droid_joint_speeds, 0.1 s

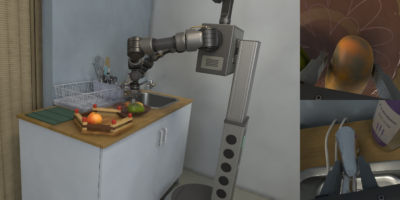R joints 86 15 -121 55 -33 -9 -50, 784 -202 970, 58 6 -81, 11 -99 0, 28. L joints 79 19 -112 82 -64 -7 4, 530 175 880, 0 0 -100, 51 -86 0, 80. Torso joints 864. Base. Camera -288 1507 1311, 45 -86 -24, -87 -48 9

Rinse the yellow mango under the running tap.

[0.00, 0.00, 0.00, 0.00, 0.00, 0.00, 0.00, 1.00, 0.00, 0.00, 0.00, 0.00, 0.00, 0.00, 0.00, 0.30, 0.000, 0.000, 0.000, 0.00]
